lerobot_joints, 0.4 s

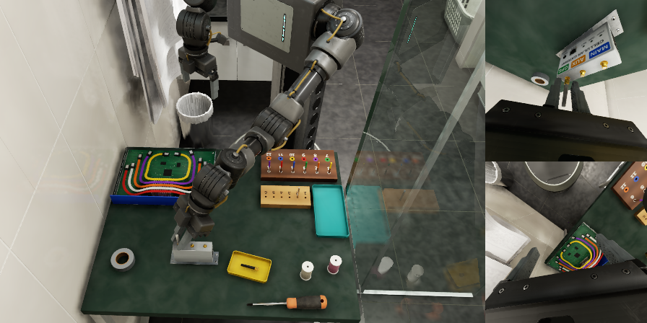R joints 142 -8 -129 101 -34 43 -158, 456 12 236, 0 0 -100, 0 100 0, 110. L joints 61 -2 15 52 1 -81 -26, 819 279 91, 53 -15 -84, 27 96 0, 20. Torso joints 655. Camera 1111 763 1077, -47 -42 -77, -66 75 0
{"right_j1.pos": 142.0, "right_j2.pos": -7.6, "right_j3.pos": -129.0, "right_j4.pos": 100.9, "right_j5.pos": -34.2, "right_j6.pos": 42.7, "right_j7.pos": -158.0, "right_grip.pos": 100, "left_j1.pos": 60.6, "left_j2.pos": -1.7, "left_j3.pos": 14.7, "left_j4.pos": 52.4, "left_j5.pos": 1.0, "left_j6.pos": -81.4, "left_j7.pos": -26.1, "left_grip.pos": 18, "t1.pos": 654.9}

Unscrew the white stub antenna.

{"right_j1.pos": 142.0, "right_j2.pos": -7.6, "right_j3.pos": -129.0, "right_j4.pos": 100.9, "right_j5.pos": -34.2, "right_j6.pos": 42.7, "right_j7.pos": -158.0, "right_grip.pos": 100, "left_j1.pos": 70.7, "left_j2.pos": 3.3, "left_j3.pos": 29.4, "left_j4.pos": 30.4, "left_j5.pos": -15.5, "left_j6.pos": -81.3, "left_j7.pos": -45.9, "left_grip.pos": 18, "t1.pos": 654.9}
